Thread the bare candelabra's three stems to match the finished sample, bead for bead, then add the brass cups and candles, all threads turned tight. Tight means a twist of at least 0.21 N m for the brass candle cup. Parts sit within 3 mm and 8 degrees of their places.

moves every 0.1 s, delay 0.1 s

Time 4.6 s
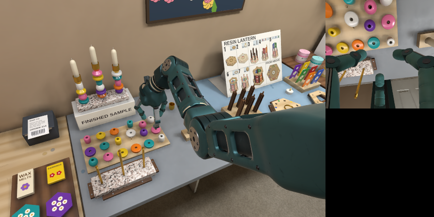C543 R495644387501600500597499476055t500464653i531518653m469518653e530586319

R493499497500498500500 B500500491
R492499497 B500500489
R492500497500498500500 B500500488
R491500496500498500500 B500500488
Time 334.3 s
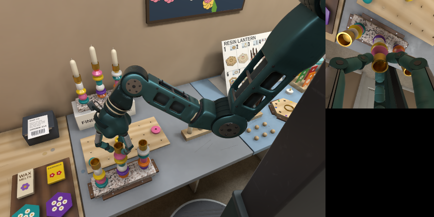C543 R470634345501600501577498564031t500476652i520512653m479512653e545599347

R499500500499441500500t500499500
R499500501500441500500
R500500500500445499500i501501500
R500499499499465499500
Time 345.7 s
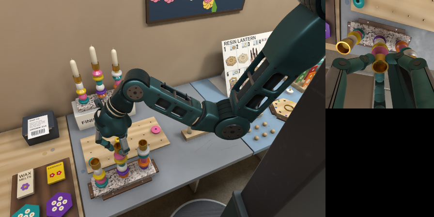C543 R469634346500600500599500515024t500480653i518510652m481511652e548600345

hold
Rt500510496i489494495m511493495
R500499500500499500500t500503499i496498499m504498499
R500499500500497500500t500499500i501500500m499500500
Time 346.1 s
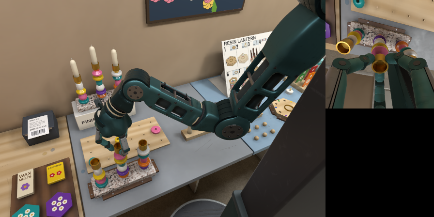C543 R469634346500600500599500516025t500480653i518510652m481511653e548600345

R500500500500494499500t500499500i501501500
R500500499500487499500t500498499i502501499m499501499
R501500500500469500500t500498499i502501499m498501499
R501501500500451500500t500497500m498501500
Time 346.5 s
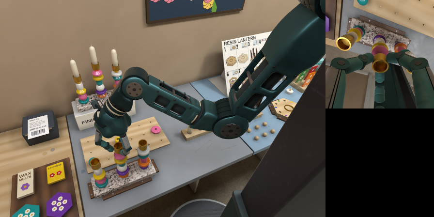C543 R469634346501600500592499539030t500477653i520512652m480512652e547599346

R500500501500441500500i501501500m499501500
R499500501500443500500i500500501
R499499500499463500500t500499500
hold
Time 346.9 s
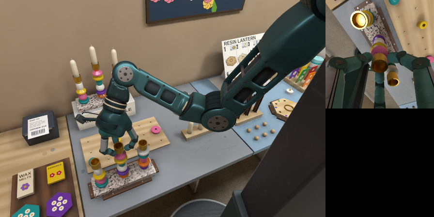C543 R469634346500600501543499590033t500475653i521512652m479512652e539596349

hold
R501500500500500500500
Ri501500500
hold
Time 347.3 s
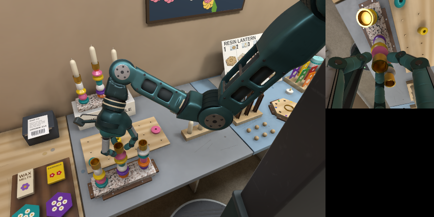C543 R469634346500600501541499591033t500475653i521512653m479512652e538596350

Rt500504500i497498500m502499501
R499500500500502500500t500506500i495497500m503498501
R500500500500504500500t500506500m504498501
R500500500500507500500i495497500m501499500
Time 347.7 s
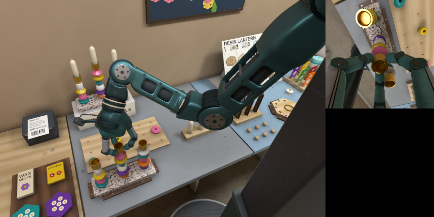C543 R469634346500600501544499590027t500479653i518511653m480512653e539596349

R501500500500513500500t500504498i496497498m505497498
R501501500500531500500t500508496i490494495m511494495
R501501500500550499500t500510495i488493493m513493493
R501500500500559500500t500511495i487493493m513492493
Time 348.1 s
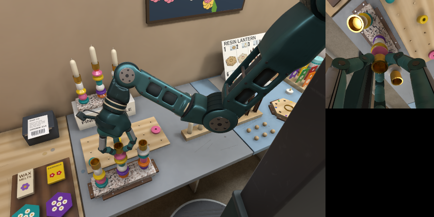C543 R469634346501600500577499564025t500480653i517510653m481511653e544598347

R501499500501557501500t500511495i486492492m514492493
R500499500501537501500t500512494i484491491m515491492
R500499499500515501500
R500499500
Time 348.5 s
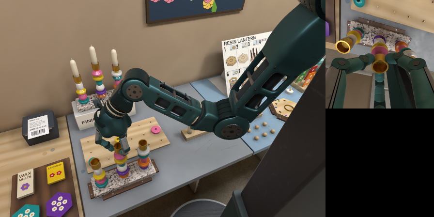C543 R469634346501600500599499515024t500480652i518510652m482511652e548600345

Rt500512495
Rt500509496i488493494m511494495
R500499499501499500500t500503499i496498499m504498499
R500499500500497500500t500499500i501500500m499500500
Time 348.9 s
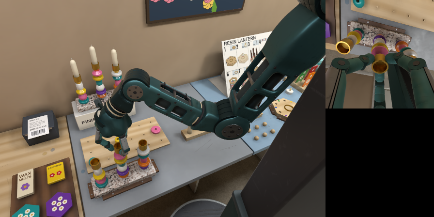C543 R469634346501600500599499516025t500480652i518510653m481511652e548600345

R500500500500494500500t500499500
R500500500500488500500t500498500i501501500m499501500
R500500500500474500500t500498500i502501500m498501500
R500500500500460499500t500498500
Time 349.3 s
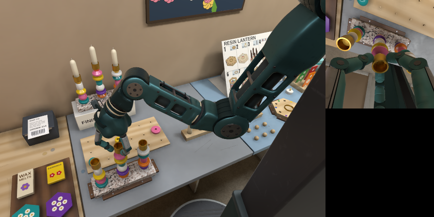C543 R469634346501600500593499536030t500477653i520512653m479512653e547599346

R500500500500453500500i501501499
R500500500500451500500t500499500
R500500501500451500500t500499500
R499499501499455500500
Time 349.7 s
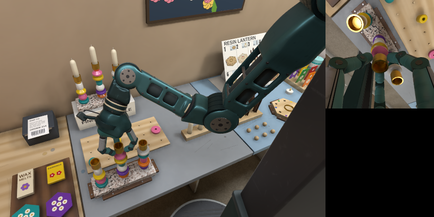C543 R469634346500600501540499592033t500476653i521512652m478513653e540597349

R499499500499471500500
hold
R501500500500498499500
hold
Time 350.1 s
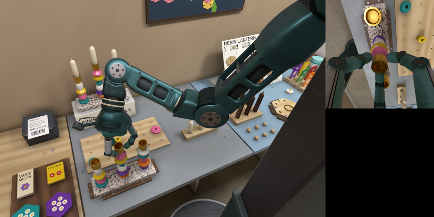C543 R469634346500600501523499597033t500476653i521512652m478513653e536595350

hold
Rt500503500i498499500m503498500
Rt500505500i496498500m505497500
Rt500505500
Rt500500499i496498500m501499499
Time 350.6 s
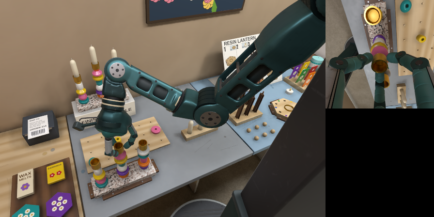C543 R469634346500600501524499597028t500478653i519511652m480511653e535595350

Rt500505498i495497498m507496497
Rt500515493i483490491m519489490
Rt500520490i478487486m525486485
Rt500519491m524486486
R500500500500502500500
R500500500500512500500
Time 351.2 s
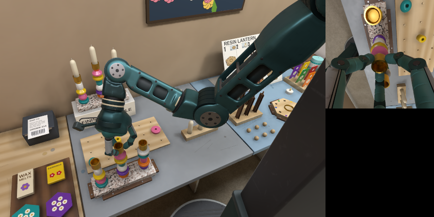C543 R469634346501600501525499597024t500480652i517510652m482510652e536595350

R500500500500523500500
R500500500500534500500t500519491i478487486m524486485
R500500500500541500500t500522489i475486484m527484482
R500500500501545501500t500524487i473484481m530483479
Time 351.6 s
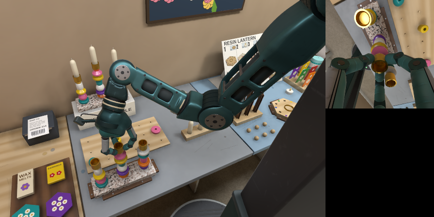C543 R469634346501600500557499582024t500480652i517510652m482510652e541597348

R500500500501546501500t500525486i471483479m531482478
R500500499500546500500i472484480
R500499500500543500500
R500499500500528501500
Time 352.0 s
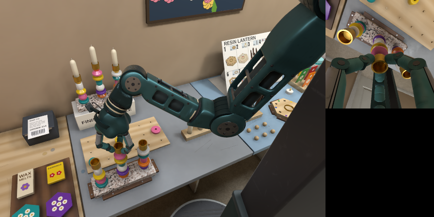C543 R469634346502600500595499531023t500481652i517510651m482510652e547600345

hold
hold
hold
Rt500513494i485491492m517490491
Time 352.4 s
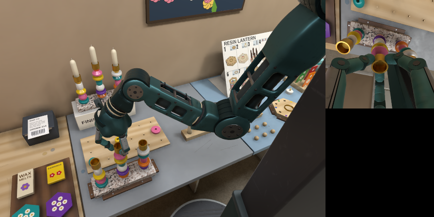C543 R469634346501600500599499516023t500481652i517510651m482511652e548600345

Rt500501500i499500500m501500500
Rt500499500i501500500m499500500
Rt500498500i501501500m499500500
Rt500498499i501501499m499500499
Rt500497499i501501499m499501499
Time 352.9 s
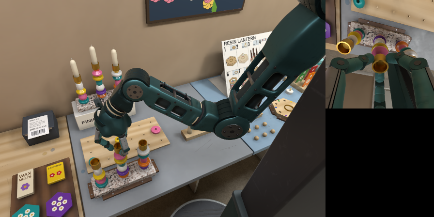C543 R469634346500600500599500515028t500479652i519511652m479512653e548600345

Rt500497500i502501499m498501499
Ri502501500m498501500
hold
Rt500499501
R500499500t500498501i501501501
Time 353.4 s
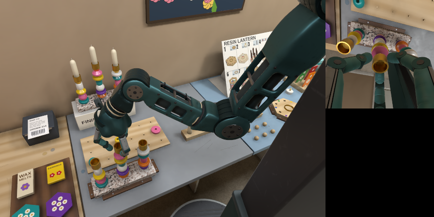C543 R469634346501600500599499515034t500475652i521512651m477513652e548600345

hold
R500494500500499500500i501501501
R501485500500497500500
R508480506500498500500
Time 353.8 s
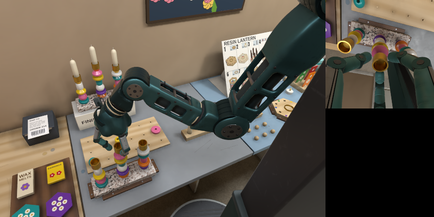C543 R469631346500600500599500517036t500474653i523513652m477513652e547600345

R520482516500502499500
R532491525500505499500
R540502531500506500500
R544510533500506500500
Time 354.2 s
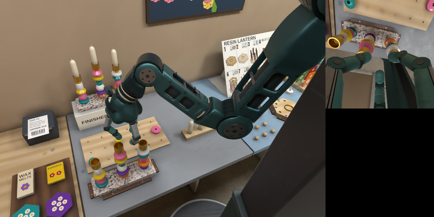C543 R484628356500600500599500510036t500474653i523513653m477513652e555602346

R544513533500505499500
R543514534500504499500
R543514534501504499500
R543514533501504500500
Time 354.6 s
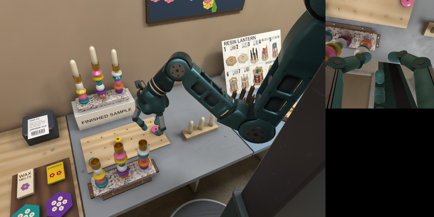C543 R503633370501600500600499504036t500474653i523513653m477513652e571603344

R543514533501504500500
R543514534500504499500
R543514534500504499500
R543514533501504499500
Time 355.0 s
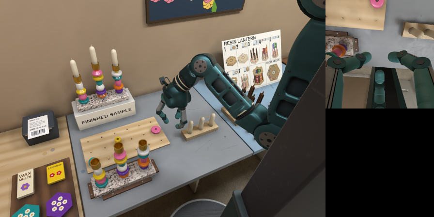C543 R519638382500600499600500499036t500474653i523513653m477513652e579603336

R543514533501504499500
R543514534501504499500
R543514534500504499500
R543514534500504499500
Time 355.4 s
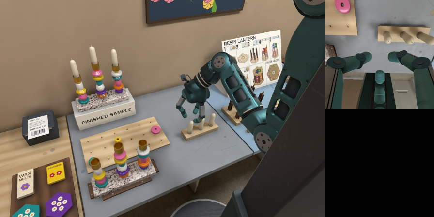C543 R538644395500600500600500493036t500474653i523513653m477513652e576603333

R543514535500504499500
R541513533501504499500
R537513529501503499500
R529512523500502499500
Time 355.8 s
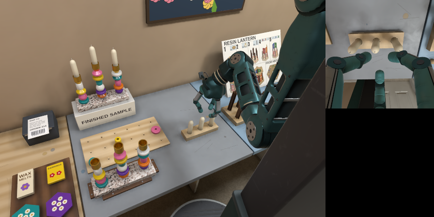C543 R555650407499600500599501487036t500474653i523513653m477513652e572603340

R519510516500502498500
R510506509
R504503503
hold
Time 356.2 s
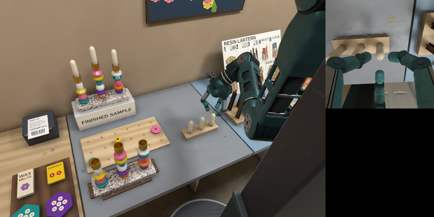C543 R561653412501600500599499486036t500474653i523513653m477513652e572603344

R500500500
hold
R500505500t500503499i497498499m502499499
R500513500t500506498i493496497m507496497
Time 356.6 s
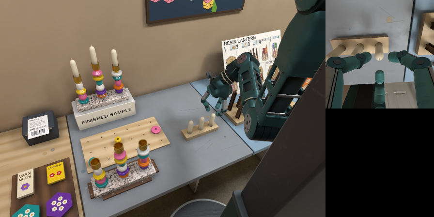C543 R561654412501600500599499486035t500474653i522513652m478513652e572603344

R499519499t500502499i498499499m502499499
R499521499t500499501i501501501m499500501
R500518499
R500513500
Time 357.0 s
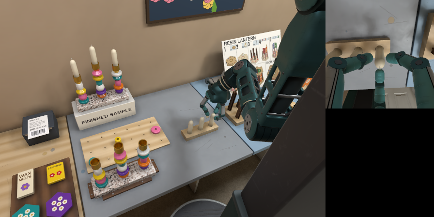C543 R561662412501600500599499486032t500475653i521512652m479512652e572603343

R500507500
hold
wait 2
Rt500506500i496497500m504498500
hold
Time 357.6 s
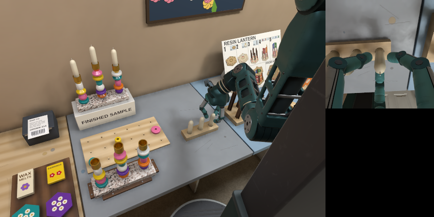C543 R561663412501600500599499486031t500476653i521512653m479512652e572603343

Rt500506500i495497500m504497500
Rt500505500i495497500m504497500
Rt500501500i499499500m501499500
Rt500507497i492496496m507496496
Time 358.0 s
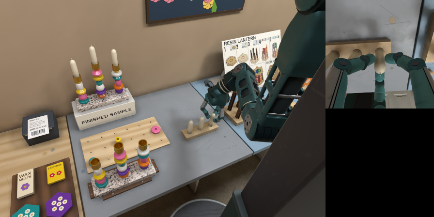C543 R561663412501600500599499486020t500483653i516509653m483510653e572603343

R500494500t500511495i488493493m513493493
R500484500t500511495i487492493m513492493
R498472499t500512494i486492492m514492492
R495461497500498500500i485492492m515492492
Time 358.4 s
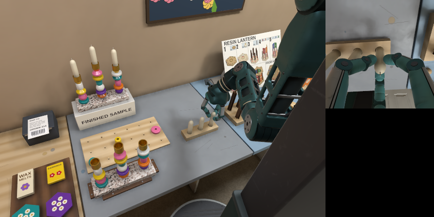C543 R561659412501600500599499486016t500485652i514508652m485509651e572603343

R489454492500496500500
R482452487500493500500
R473458480499490500500
R464469473499486500500
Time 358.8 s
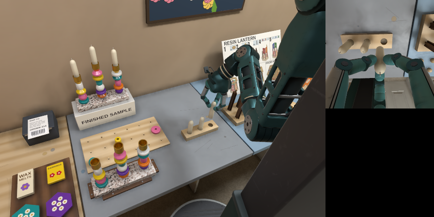C543 R555640408501600501600499493015t500485652i514508651m485509651e572603344

R458478468499484500500
R455483467499483501500
R454485467499483501500
R454486467499483501500
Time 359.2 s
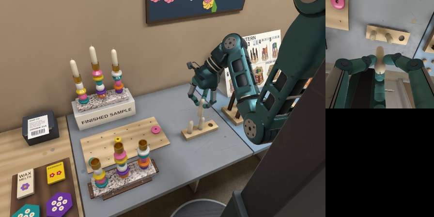C543 R537631395501600501599499516015t500485652i514508651m485509651e572603343

R454486467499482501500
R454486466499482501500
R453486466500483501500
R453486466500484501500
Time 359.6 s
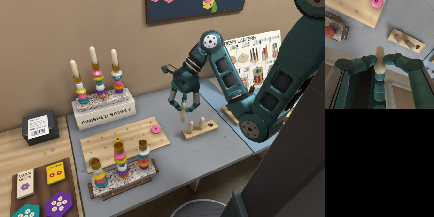C543 R517625382501600501592498540015t500485652i514508651m485509651e568603348

R453486466499486501500
R454486467499488501500
R454486467499489501500
R454486467499487500500
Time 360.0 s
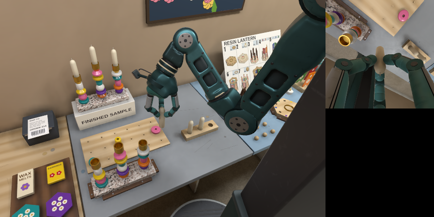C543 R498619369501600501582498557015t500485652i514508651m485509651e555601352

R455486467499485500500
R454486467499485501500
R456487468499484501500
R460490471499482501500
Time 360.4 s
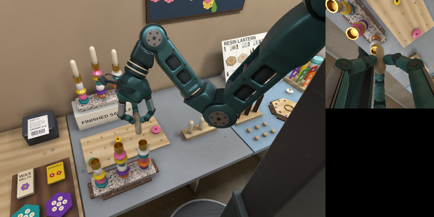C543 R478613355501600501569498573015t500485652i514508651m485509651e537595353

R463495473499481501500
R466501475499481501500
R468508476500482501500
R468514476500484501500
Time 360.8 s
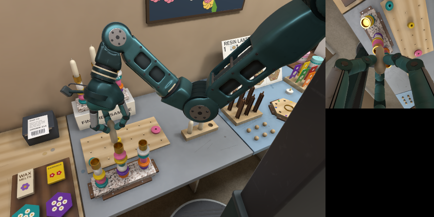C543 R461613344501600501543499590015t500485652i514508651m485509651e524588350

R472515479500489501500
R480511486500493501500
R489506492499496501500
R496502497
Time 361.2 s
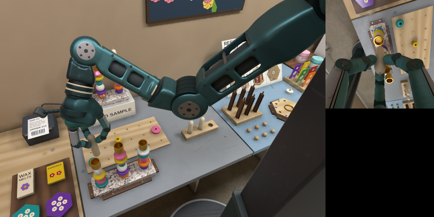C543 R452617337501600501532498595015t500485652i514508651m485509651e518584348

R499500500
R500500501500500500500
hold
hold
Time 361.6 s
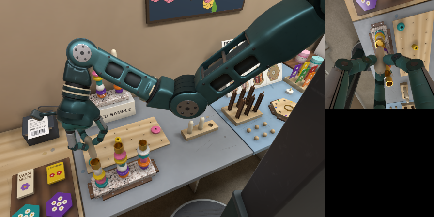C543 R452618337500600501532499595015t500485652i514508651m485509651e518584348

R499506499
R499511499
R500514499
R500513500
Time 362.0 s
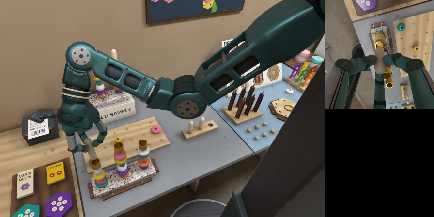C543 R451621337501600501532499595015t500485652i514508651m485509651e519584348

R500511500
R500509500
R500510500
R500510500
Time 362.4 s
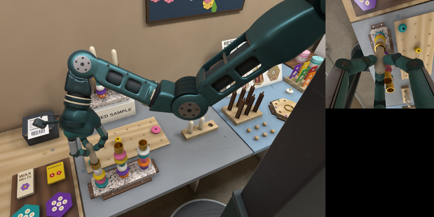C543 R451625337501600501532499595015t500485652i514508651m485509651e520585348

R500509500
R500508500
R500507500
R500504500
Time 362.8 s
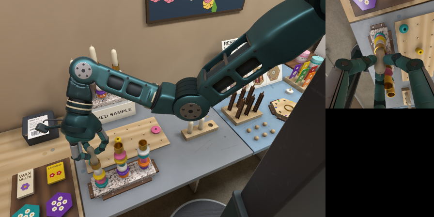C543 R451629337501600501532499595015t500485652i514508651m485509651e521586348

R500502500
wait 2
Rt500506498i492496497m508496497
R500500500t500500501i499500500m501500500
R500499500t500499500i501500500m499500500
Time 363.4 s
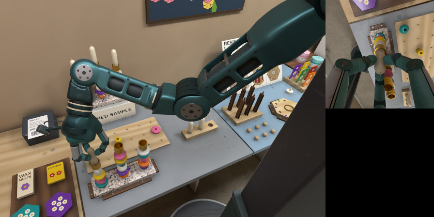C543 R451630337500600501532499595017t500484652i514508652m485509652e521586348

R500498500t500499499i501501499m499501499
R500491500t500498499i502501499m498501499
R501481501t500497500i502501500m498501500
R508472506500502500500t500493500i505503500m495503500
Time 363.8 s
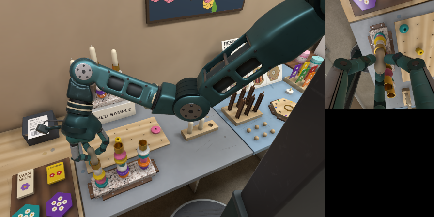C543 R451626337500600501532499595022t500482652i516509651m483510651e520585348

R516470513500506500500i505503501m496502501
R528484522500510500500
R538502530500513500500
R543514533500514499500
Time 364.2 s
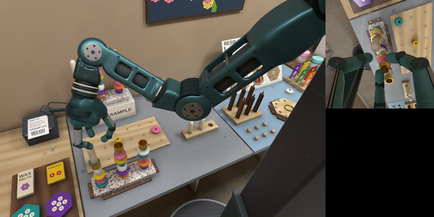C543 R460619343500600501541500591032t500476652i521512652m479512652e528591351

R542518534500514499500
R541520533500514499500
R541520532500514499500
R541519532501514499500
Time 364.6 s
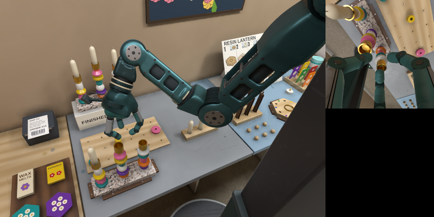C543 R480627358500600500561500579032t500476652i521512652m479512652e546599352

R541519533501514500500
R541520533501514500500
R541520533501514499500
R541519532500514499500
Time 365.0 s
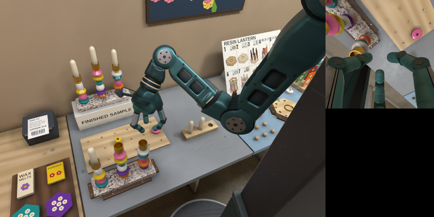C543 R496634370500600500574500567032t500476652i521512652m479512652e562603350

R541519533500514500500
R541520533501514500500
R541519533501514499500
R541519533501514499500
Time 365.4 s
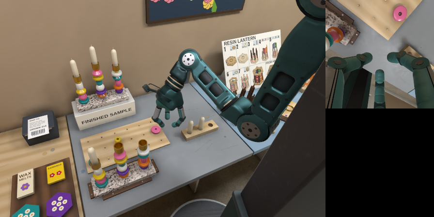C543 R513642383500600500587500550032t500476652i521512652m479512652e571603344

R540519532501514499500
R536518529501513499500
R531515526501511499500
R523512520501508499500
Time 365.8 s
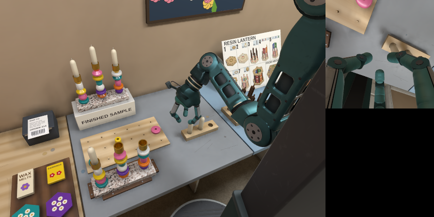C543 R530650395500600500595500532032t500476652i521512652m479512652e573603342

R515509513501505499500
R507505506
hold
R500500500500500500500
